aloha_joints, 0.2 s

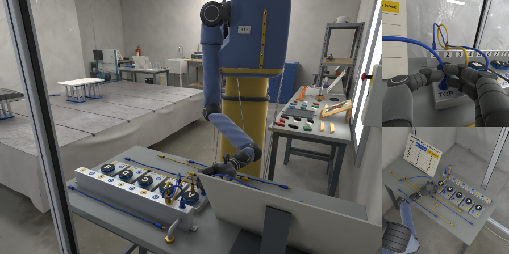R joints 7 0 -34 77 68 -7 98, 814 -193 59, 81 -58 -10, -58 -81 0, 0, tips 0 -14 159, 15 5 160, -15 12 161. Torso joints 925. Base. Camera 1641 -108 605, -93 -15 -34, -16 99 0
[0.129, -0.003, -0.593, 1.336, 1.194, -0.119, 1.711, 0.00, 0.000, -0.014, 0.159, 0.015, 0.005, 0.160, -0.015, 0.012, 0.161, 0.925, 0.000, 0.000, 0.000]

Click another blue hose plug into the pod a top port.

[0.127, -0.002, -0.593, 1.336, 1.194, -0.120, 1.712, 0.00, 0.000, -0.012, 0.156, 0.015, 0.008, 0.158, -0.015, 0.010, 0.158, 0.924, 0.000, 0.000, 0.000]
